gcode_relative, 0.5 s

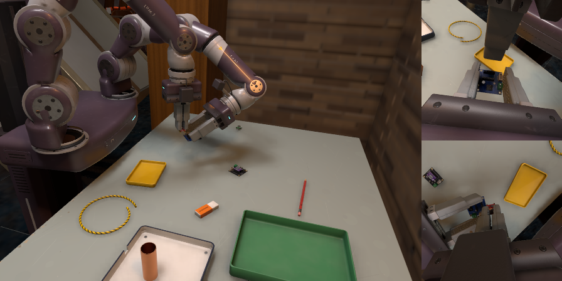R 344 -69 157, -1 0 -100, -86 -51 1, 8. L 368 -51 126, -75 -44 -49, -51 86 0, 41. Base. Camera 498 -794 484, -9 89 -45, 99 12 4

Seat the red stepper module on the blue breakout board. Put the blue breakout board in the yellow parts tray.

T1 G91 G1 X19.4 Y13.4 Z-7.9 A0.2 B0.0 C0.3 S0.0
T2 G91 G1 X0.0 Y0.0 Z0.0 A0.0 B0.0 C0.0 S1.1
